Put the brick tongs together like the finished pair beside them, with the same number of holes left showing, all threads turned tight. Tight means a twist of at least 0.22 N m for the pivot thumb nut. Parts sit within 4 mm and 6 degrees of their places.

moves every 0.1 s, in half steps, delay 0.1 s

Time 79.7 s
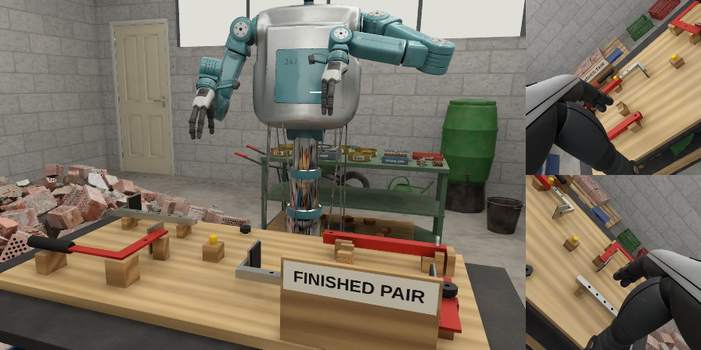C512 R456535563500600500474500403096t515488623i521606624m504606625e455520651 L548516545500600500525500597096t515512623i521394624m504394625e627478560

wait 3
Re499506496 L500498500e499504498
R500498500e498512493 Le497508495
Re496514491 Le497508495
Re494514490 Le498508493
Re495518488 Le496512493
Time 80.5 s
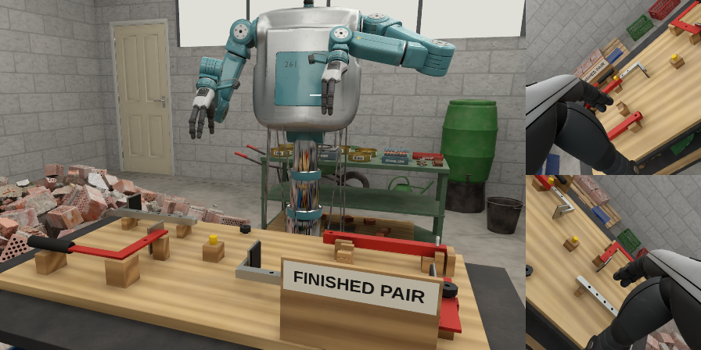C512 R456535563500600500474500403096t515488623i521606624m504606625e455522650 L548516545500600500525500597096t515512623i521394624m504394625e627479560

Re496522484 Le496514493
Re494524482 Le494516490
Re493526480 Le494516490
Re491526477 L500498500e493518488
Re492528475 Le493518488
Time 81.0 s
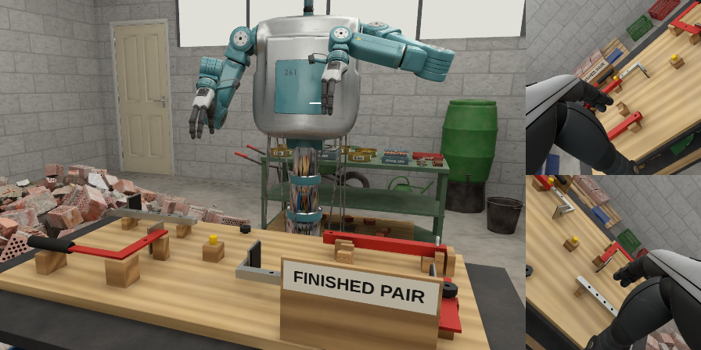C512 R456535563500600500474500403096t515488623i521606624m504606625e453528646 L548516545500600500525500597096t515512623i521394624m504394625e626483557

R500498500e491530471 Le491520487
Re491530469 Le489520485
Re490530466 Le489522485
Re491530465 Le487522484
Re491530463 Le487522484
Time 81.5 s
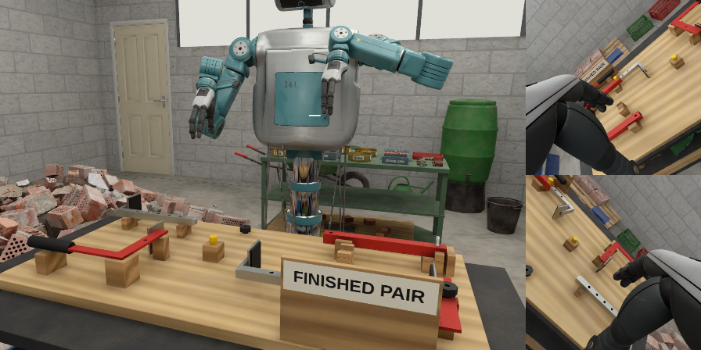C512 R456535563500600500474500403096t515488623i521606624m504606625e451536638 L548516545500600500525500597096t515512623i521394624m504394625e623489554

Re485526463 Le487520484
R500498498e465516468 Le487520484
Re427492479 Le486518484
R500500500e410478487 Le487512484
Re421476488 Le492504483
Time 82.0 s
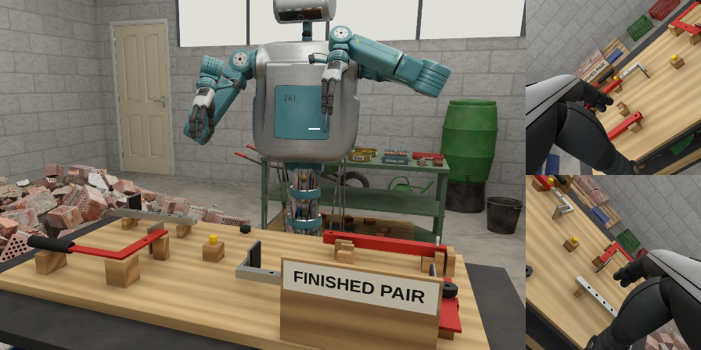C512 R456535563499600500474500403096t515488623i521606624m504606625e442540630 L548516545500600500525500597096t515512623i521394624m504394625e620494550

Re436480486 Le496498484
R500500500e446482484 Le497496487
Re455486482 Le497496487
Re459486481 Le497498489
Re463486482 Le497498489
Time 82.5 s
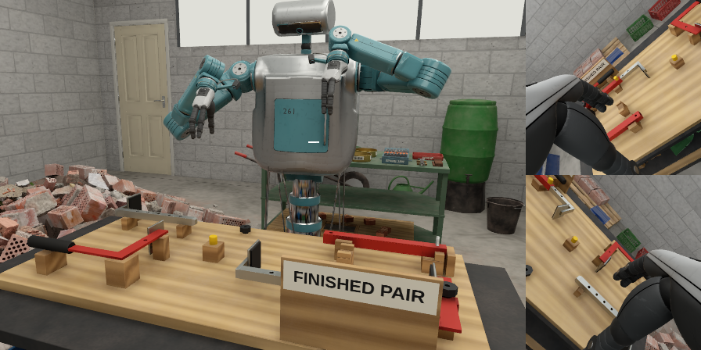C512 R456535563500600500474500403096t515488623i521606624m504606625e425535626 L548516545500600500525500597096t515512623i521394624m504394625e619494546

R500500500e470488482 Le496498491
Re473490483 Le498500493
Re475490483 Le498500493
Re478492482 Le498502493
Re482496481 L500502500e496504493
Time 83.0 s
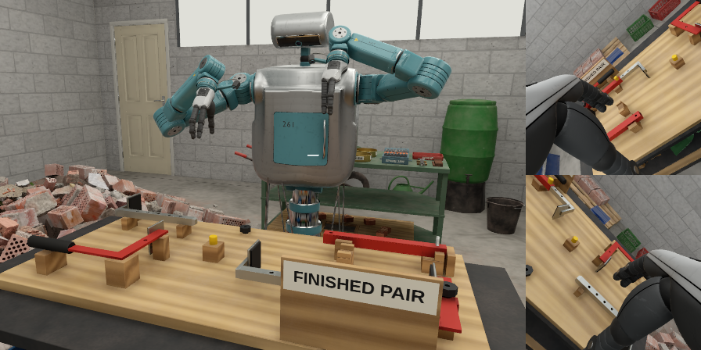C512 R456535563500600500474500403096t515488623i521606624m504606625e416532621 L548516545500600500525500597096t515512623i521394624m504394625e618494544

Re485498480 Le495504495
Re488500482 Le495504495
R500502500e489498487 Le497504497
Re491496494 Le499502498
Re493498494 Le498502500
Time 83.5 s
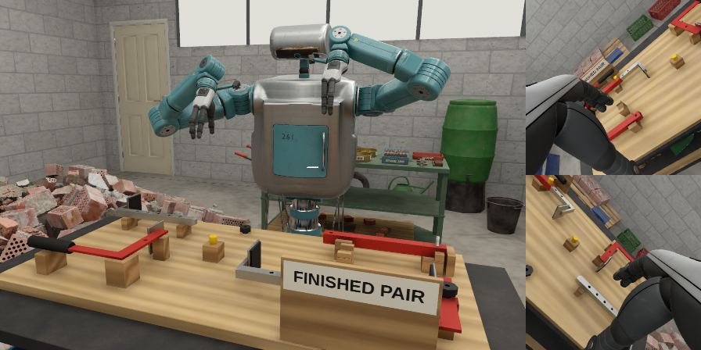C512 R456535563500600500474500403096t515488623i521606624m504606625e412531616 L548516545500600500525500597096t515512623i521394624m504394625e617495542

Re495498495 Le500502500
hold
R498502500e497500497 L500502500e500502500
Re496500499
hold
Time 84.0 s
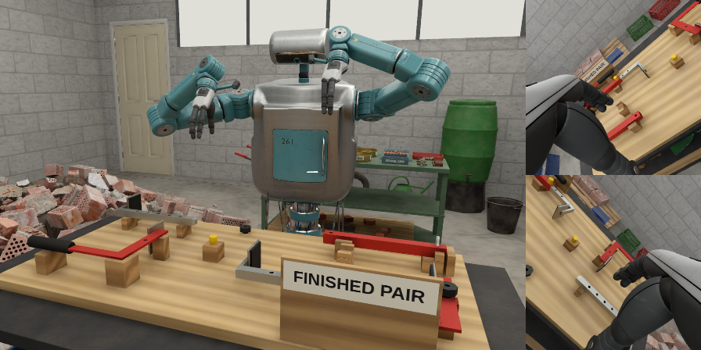C512 R456535563500600500474500403096t515488623i521606624m504606625e411530615 L548516545500600500525500597096t515512623i521394624m504394625e617495542

hold
hold
hold
hold
B503499499
B513496495
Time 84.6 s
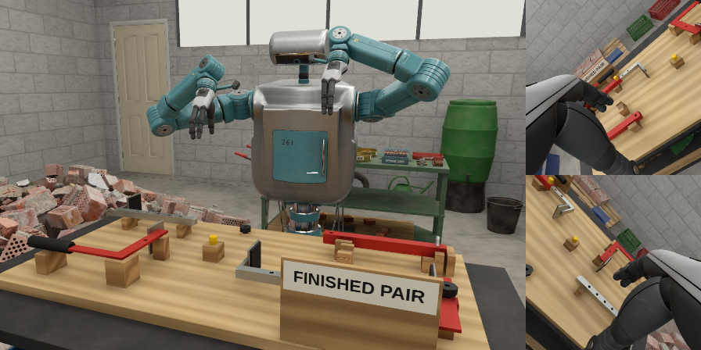C512 R456535563500600500474500403096t515488623i521606624m504606625e411530615 L548516545500600500525500597096t515512623i521394624m504394625e617496542

B528492490
B541488486
B549486483
B550485482
B546487484
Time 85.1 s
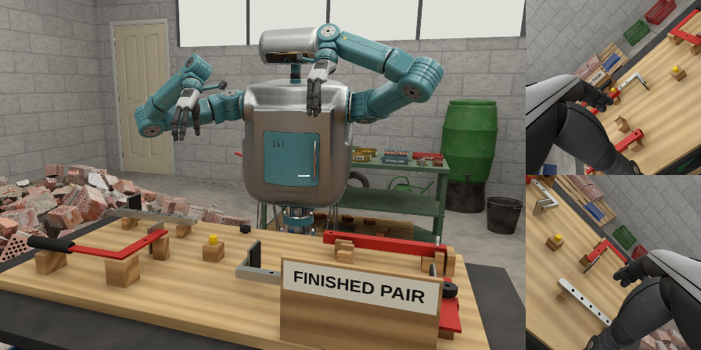C512 R444535552500600500470500404096t515488623i521606624m504606625e400530605 L535516529500600500529500596096t515512623i521394624m504394625e603496524

L500500502 B537489487
B524493491
B510497496
hold
hold
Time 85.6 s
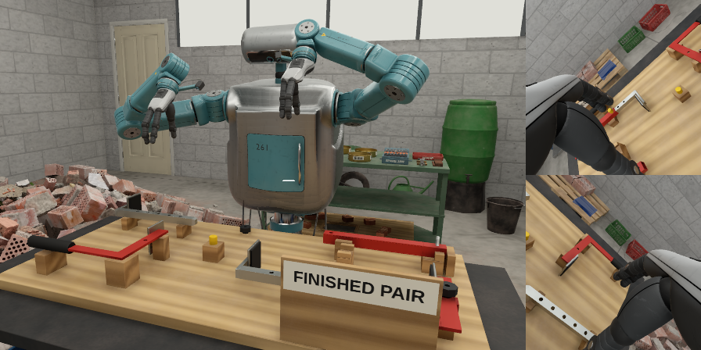C512 R430536540500600500466500406096t515488623i521606624m504606625e389530596 L520516514500600500534499594096t515512623i521394624m504394625e588496506

hold
hold
hold
hold
R494504490t500502501i500498501m500497500e496494509 L486508498498508500500t500498501i500502501m500503500e501496502
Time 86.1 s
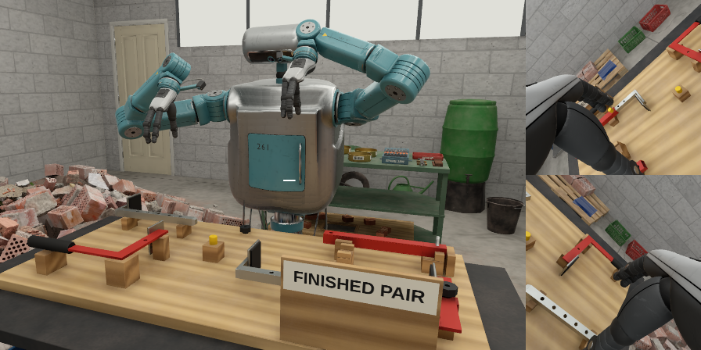C512 R430535541500600500466500406096t515488623i521606624m504606625e389530596 L520516515500600500533500594096t515512623i521394624m504394625e588496506

R487510478498500501500t500508501i500492501m500492500e493488519 L470518494498516500500t500492501i500508501m500508500e501490502
R482516464496500501500t500511501i500489501m500488500e492484523 L454526492497524497500t500489501i500511501m500512500e497490503
R478520455496500501500t500512500i500487500m500488500e490484524 L444534492495530497500t500488500i500513500m500512500e491488504
R470526447494500500500t500512500i500489500m500488500e496490515 L435540489494534499500t500488500i500511500m500512500e485494496
R466528440493500502500t500512500i500489500m500488500e499506506 L431540486494538499500t500488500i500512500m500512500
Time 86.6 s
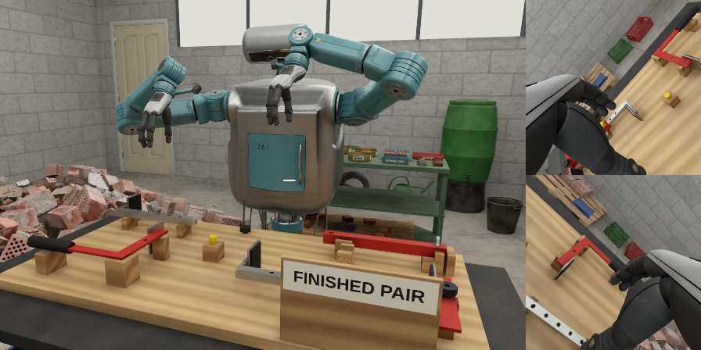C512 R427538534499600498466498406081t515499624i521594625m504595625e388527600 L512521513502600497549501587081t515501624i521406625m504405625e587493507

R467530436493500502500t500514500i500488500m500488500 L431542486494538499500t500486500i500512500m500512500
R467532434491500502500t500513500i500488500m500488500 L431544486494538499500t500487500i500512500m500512500
R465530433491500502500t500502500i500499500m500499500 L429544488492538498500t500497500i500501500m500501500
R465530435493500502500t501512499i500493499m500496499 L428542490492538498500t500488499i500507499m500504499
R465530435493500504500t500501500i500496500m500496500 L431542488494538499500t500499500i500504500m500504500
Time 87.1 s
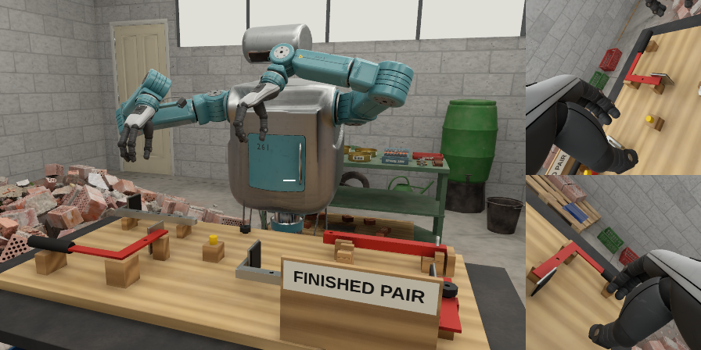C512 R418546517497600492466492406048t515516624i521578626m504579625e389531598 L493533510503600491576504565048t515484624i521422626m504421625e578500504

R467532436491500504500t500503500m500495500 L431544486494538499500t500497500m500505500
R467530436491500502500t499500500i500499500m500500501 L431542486494538499500t500501500i500501500m500500501
R467530436491500502500t500513498i500492499m500497499 L431542488494538499500t501487498i500508499m500503499e463524499
R467530434493500502500t500501500i501500500m500498500 L431542488492538498500t500499500i500499500m500501500
R467530434493500502500t500505499i500497499m500496499 L433542489492538498500t500502500i500498500m500502500
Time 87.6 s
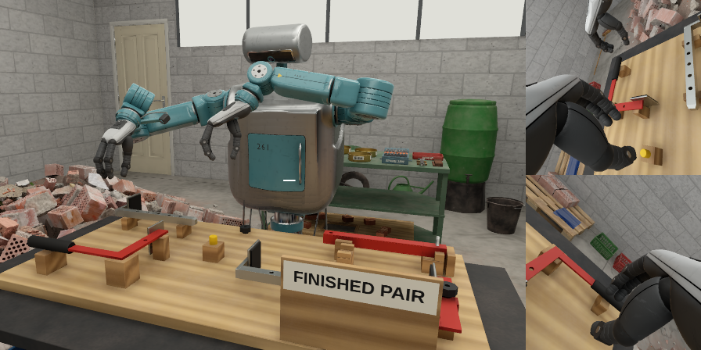C512 R408554499495599486467485407039t515521624i521573625m504576625e392536592 L474544506501599485594504534039t516479624i521427625m504424625e566508503

R465530433491500502500t500494501i500504500m500500501 L431542488494538499500
R465530435491500504500 L431544488494538499500
R465530435491500504500i500503501m500501500 L431542488494538499500
R467530434493500502500 L433542487494538499500
R470534439493500502500 L433542487492538498500
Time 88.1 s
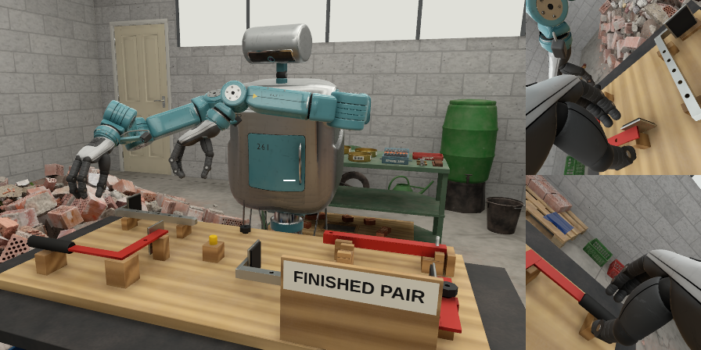C512 R399563481493598480467479408039t515520624i521574625m504574626e397540583 L455555503497598480600503499040t515481624i521425625m504426625e552515505

R475538446493500502500t500499500 L433544487492538498500e430518530
R479542460 L441552487494532499500e436516531
R487540472 L453558484494524500500e445526531
R496534484498500500500 L473554483496514501500e465530522
R500524492 L489540487
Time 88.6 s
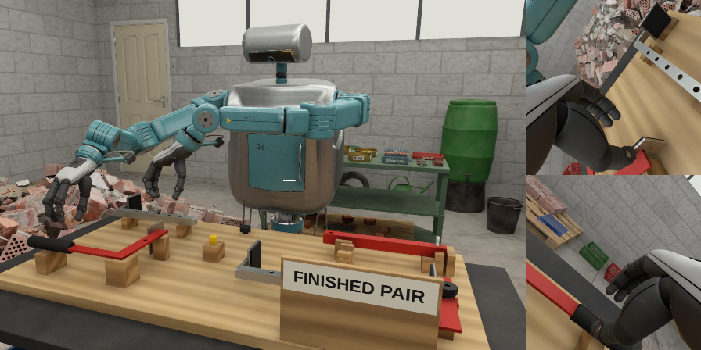C512 R392573469491597477468475409040t515519624i521574626m504574625e404542574 L439569499492597476595500469041t515481624i521425625m504426625e535522513

R499514496 L498522493
hold
hold
L500500500
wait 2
R499516498 L499516496500502500500t500496500i500505500m500505500
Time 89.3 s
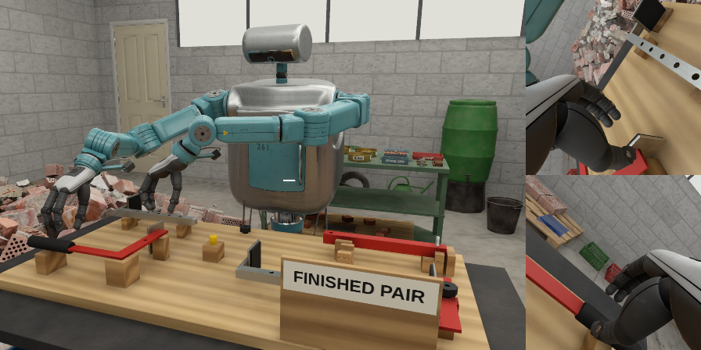C512 R392576467492597476468474409040t515519624i521574626m504574625e405543574 L437574498491597476594500467041t515481624i521425625m504426625e533525515

R498532493 L498532491i500509500
R496540491 L497538489i500504500m500505500
R496538491t500503500i500497500m500498500 L496536491t500495500i500505500m500507500
R498534493t500505500i500494500m500496500 L496532493t500490500i500508500m500511500
R497526495m500496500 L498526493t500490500i500511500m500511500
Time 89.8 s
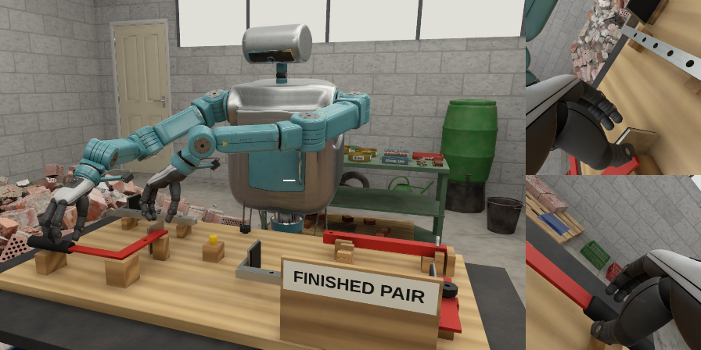C512 R391584466492597476468475409040t515520624i521574626m504574625e407546572 L437582496491597476594500466030t516477624i521432625m504432625e531530517

R497514497500502502500t500504500i500494500m500496500 L499514498t500490500i500505500m500506499
Rt500504500m500496500 Lt500498501i500505500m500503500
Rt500501500m500500501 L500500500t499498500
Rt500505499i500496499m500499500 Lt499497500i500505500m500504500
R500502500t501508498i500494498m500499499 Lt500495500i500505500m500505500
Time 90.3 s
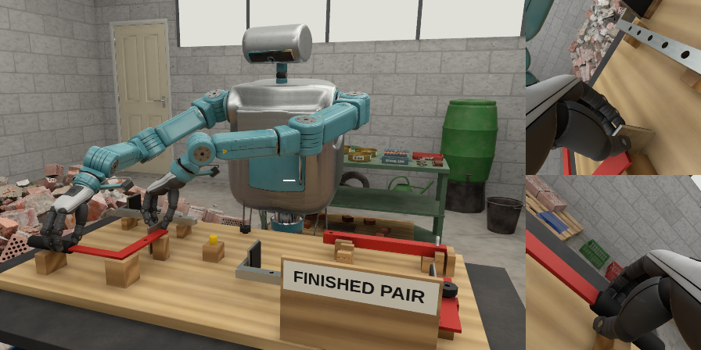C512 R391587465491597476467474409027t515526624i521567626m504568625e409547571 L436585495491597476594500466010t515467625i521442626m504442626e529532518

Rt501511497i499492497m500497498 Lt500495500i500506500m500506500
Lt501497499i500502499m500501499
Rt500511498i499491498m500497500 Lt501491497i499505498m500502498
Ri500491498m500497500 Lt502486495i499507496m500503497
hold
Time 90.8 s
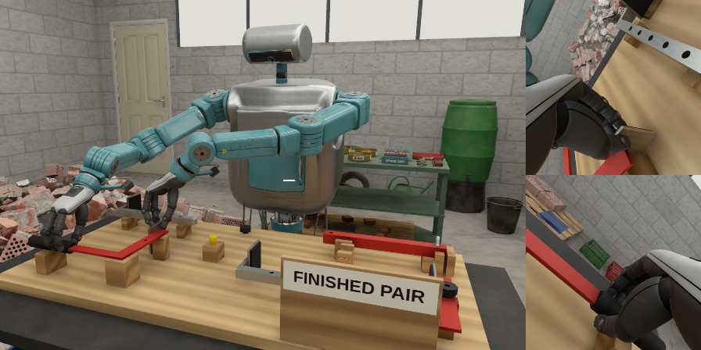C512 R391588465491597476467474409024t515528624i521566625m504567624e409547571 L436585495491597476594500466006t515465625i521445626m504444626e529532518

R500500500 Lt501486496i500509497m500506498
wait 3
Rt501508498i500493498m500498499 Lt501490496i499507497m500504498
Rt500503500i500498500m500499500 Lt500496499i500502499m500501499
Rt500499500i500501500m500501500 Lt500501500i500499500m500499500
Rt500499500i500501500m500502500 Lt500501500i500498500m500498500
Rt500498500i500502500m500502500 Lt500502500i500498500m500498500
Rt500498500i500502500m500503500 Lt500502500i500498500m500497500
Rt500494500i500506500m500506500 Lt500505500i500494500m500494500
Rt500494500m500505500 Lt500506500i500492500m500492500
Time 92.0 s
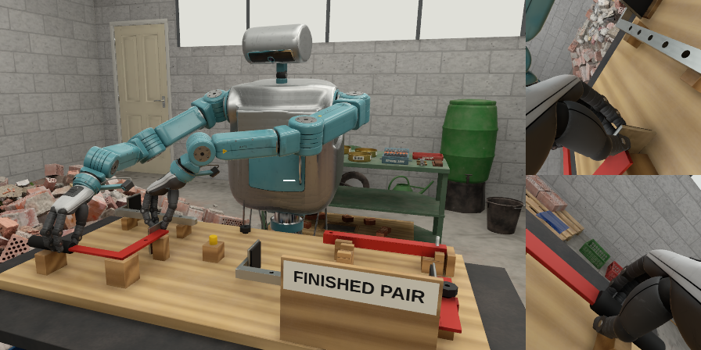C512 R391588465491597476467474409029t515526624i521568625m504569625e409547571 L436585495491597476594500466010t515467625i522442626m504442626e529532518

Lt500504500
hold
hold
Rt500499500
R500498500 L500498500m501500500
R501486502 L501488502
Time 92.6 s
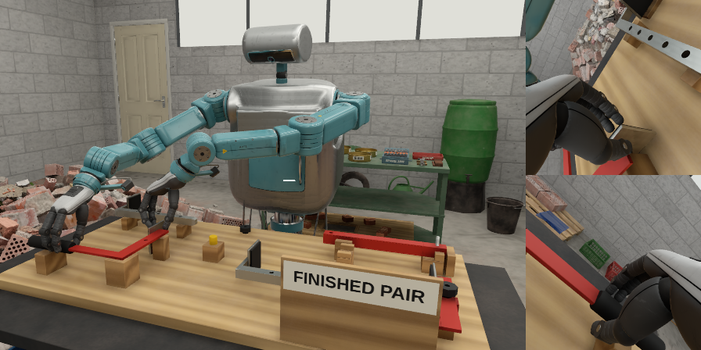C512 R391588465491597476467474409040t515520624i521574625m504574625e409547571 L436585495491597476594500466023t515472625i522434626m504434626e529532518

R502472507 L502474507
R504462509 L504462509
R503458511 L503458511
R504464509 L504464509
R502474507 L502474507
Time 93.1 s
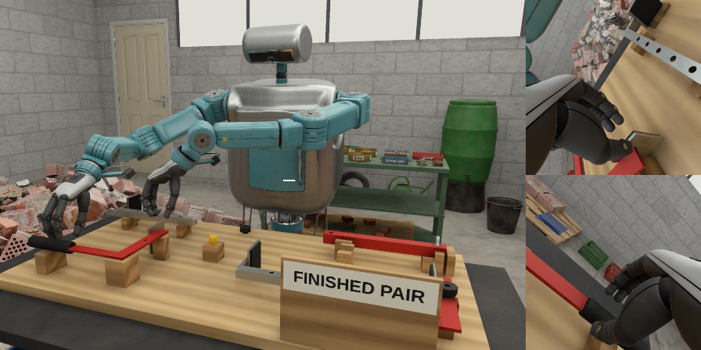C512 R392579467491597476467474409040t515519624i521574625m504574625e406545573 L437577497491597476594500466023t515472625i522434626m505434626e532528516

R501486504 L501486504
hold
hold
hold
R500518494 L500516494e498502501
R499534489499498498500 L501532490e495510505
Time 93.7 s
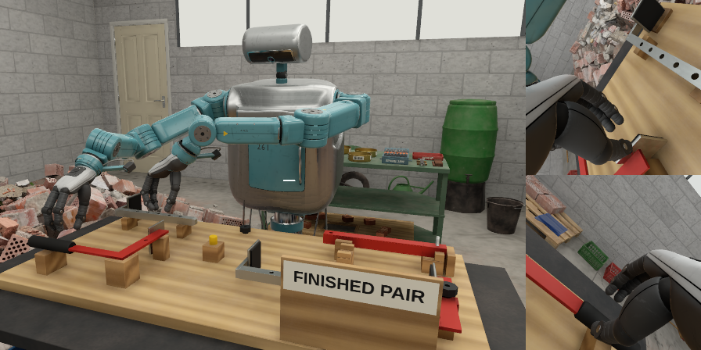C512 R392577468491597476467474409040t515519624i521574625m504574625e405544574 L437574498491597476594500466023t515472625i522434626m505434626e532526515

R497540489 L499540489
R496536491t500503500i500497500m500498500 L498538491t500496500i500504500m500504500
R498532491t500505500i500495500m500496500 L498532493t500493500i500506500m500506500
R498528493t500505500i500495500m500496500 L498526493i500506500
R499516498t500505500i500495500m500496500 L499514496t500497499
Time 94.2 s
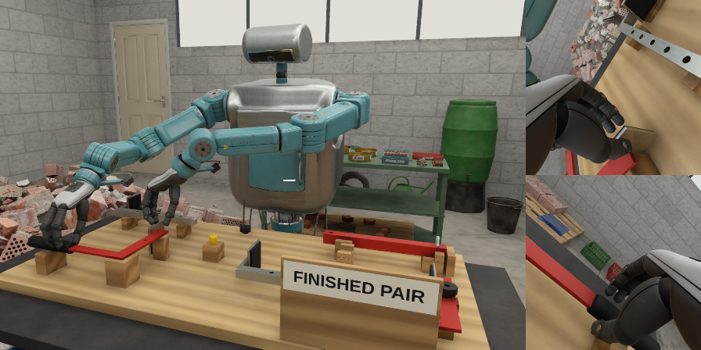C512 R391586465492597475468474409036t515521624i521571625m504573625e408547572 L437584495491597476594500466017t515469625i522437626m505437626e531531517

Rt500504500m500496500 L500504500500498500500t501495499i499504499m500503499
Rt500501500m500499500 L500500500t500498500i500502500m500503500
Rt500505499i500496499m500499500 Lt500496499i500504499m500502499
Rt501509497i499493498m500498499 Lt501493498i500506498m500502499
Rt501512497i499492498m500497499 Lt501488496i499508497m500503498
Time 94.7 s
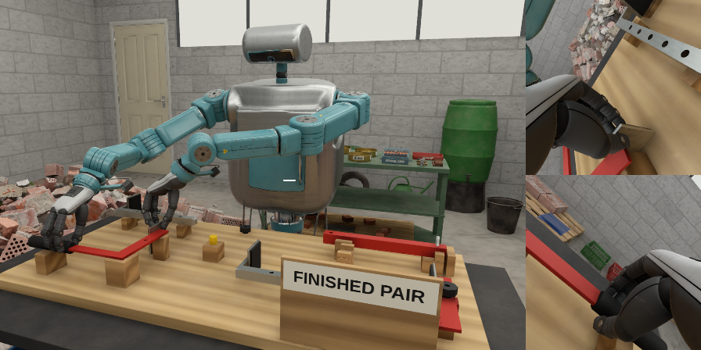C512 R391588465492597475468474409026t515527624i521567625m504568625e409547571 L437585495491597476594500467007t515463624i522442626m505442625e530531518

Rt501510497 Lt501489496i499508497
Rt501510498i500491498m500497500 Lt501488496i499508497m500504498
Lt501489496
hold
Rt501511497m500497499 Lm500504499
hold
R500496500 L500496500
R500480500 L500480500
R500458500 L500458500
R502432500500500500500e484470500 L501436502
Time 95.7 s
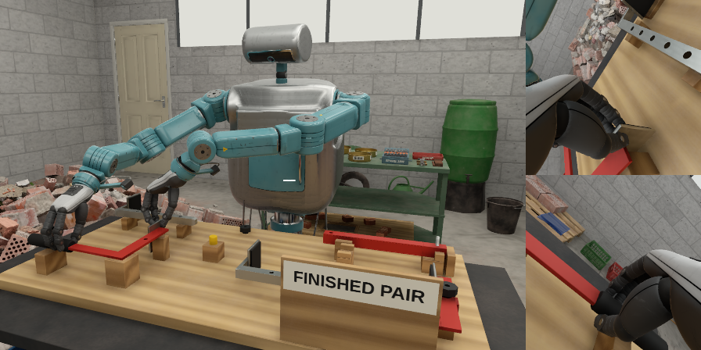C512 R391586465492597475468474409023t515528624i521566625m504567625e409547571 L437583494491597476594500467005t515462624i521443625m504442625e530531517

R507416504e481464501 L507420506
R523420514 L523424514
R543436527 L541436527
R558460538 L558462538e570470460
R569480545 L569482545
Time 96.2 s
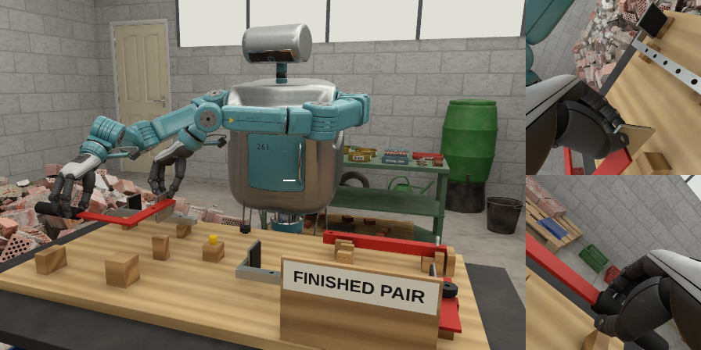C512 R397568469492597475468474409023t515528624i521566625m504567625e404541574 L443565499491597475594500467005t515462624i521443625m504443625e537522511

R571494545 L573496546
R568496542 L568500542
R553498534 L553500534
R535498523 L535500523
R517498513 L517500513
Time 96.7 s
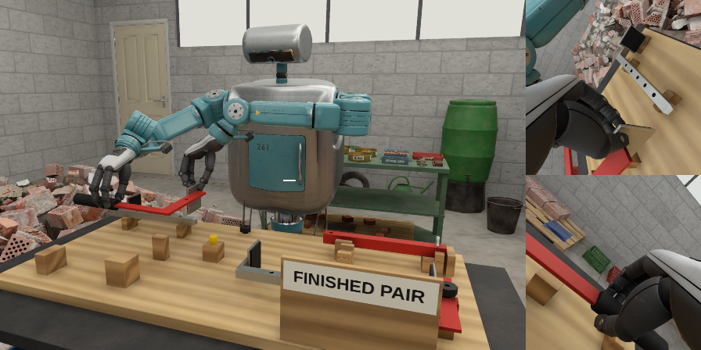C512 R414567479492597475468474409023t515528624i521566625m504567625e401545580 L459564509491596475594500467005t515462624i521443625m504442625e556518504

hold
R502498500
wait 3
R502496500
hold
hold
B499504500
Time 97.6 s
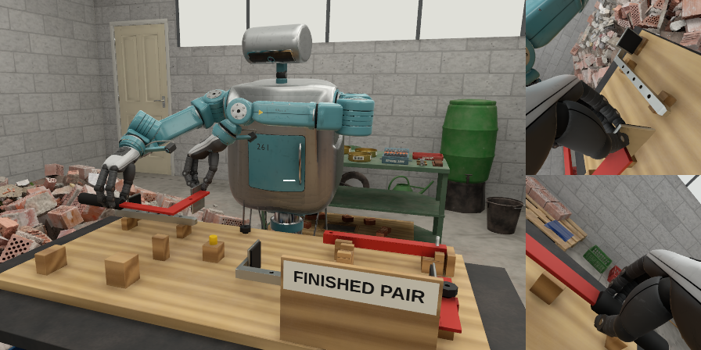C512 R415567480492597475468474409023t515528624i521566625m504567625e401546580 L461564510491597476594500467005t515462624i521443625m504443625e558518503

B499514500
B500528500
B500541500
B500551500
R504496501 B500556500
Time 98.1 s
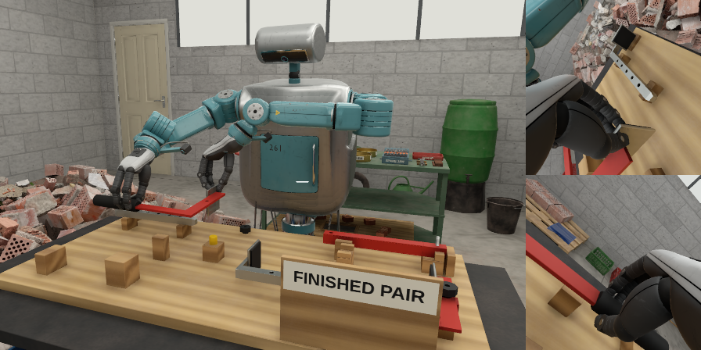C512 R428567475492597475468474409023t515528624i521566625m504567625e412546577 L474564505492597476594500467005t515462624i521443625m504443625e569518500

L502498500 B500556500
B500553500
B500545500
B500534500
B500521500
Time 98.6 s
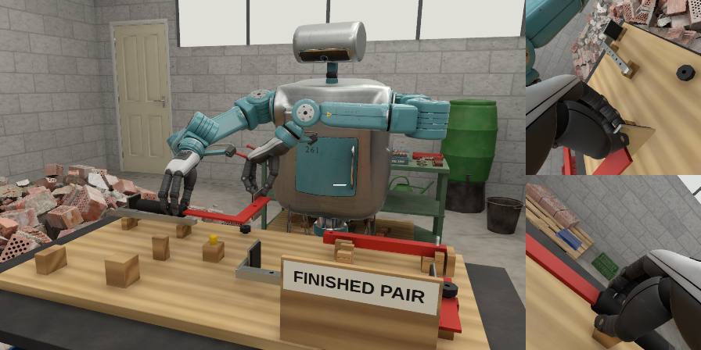C512 R456567465492597476468474409023t515528624i521566625m504567625e440546567 L502564495491597476594500467005t515463624i521443625m504443625e597518490

B500508500
hold
hold
hold
hold
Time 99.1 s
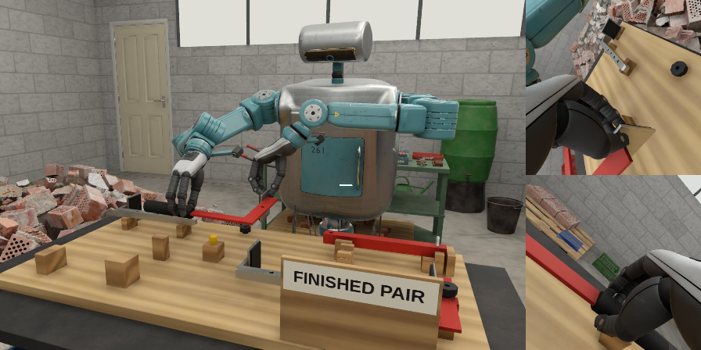C512 R459567465492597475468474409023t515528624i521566625m504567625e445546565 L504564495491597476594500467005t515463624i521443625m504443625e602518488

hold
hold
R520498501 L520498501
R546498499 L546498499
R575498499 L575500499
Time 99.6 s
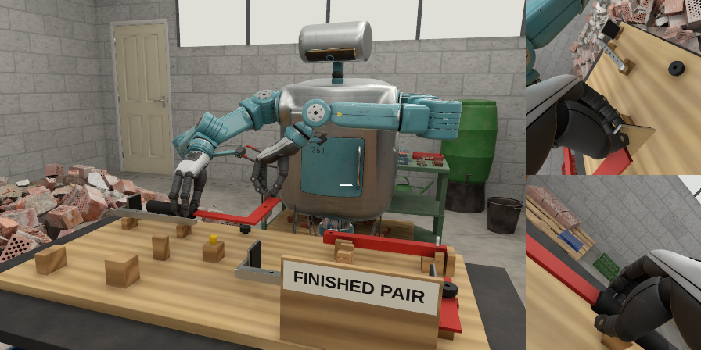C512 R462567464492597475468474409023t515528624i521566625m504567625e446546564 L507564495491597476594500467005t515462624i521443625m504443625e603518488

R593498499498500500500 L594500497498500500500
R603498500 L604500498
R608498499 L606500498e606494506
R608498499 L608500499500500498500
R608498499498500500500e553506454 L608498499499500498500
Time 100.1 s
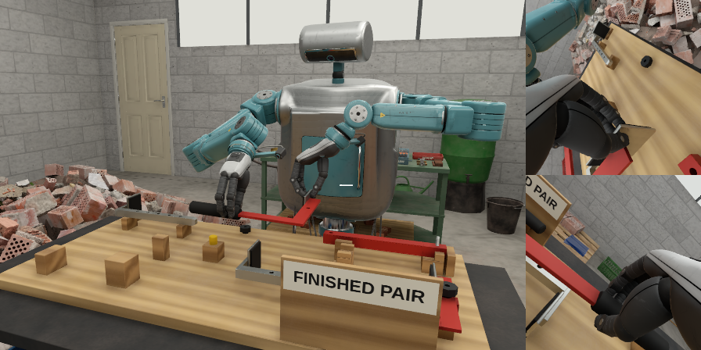C512 R488567464492596475467473409023t515528624i521566625m504567625e455550555 L533565494491596475594500467005t515463624i521443625m504443625e628519487

R610498499e557504455 L610500499
R610498499e565504457 L610500497
R608498499499500498500e570502460 L608500497499500498500
R608498499e573500463 L608500499
R608498499e577498464 L608500499
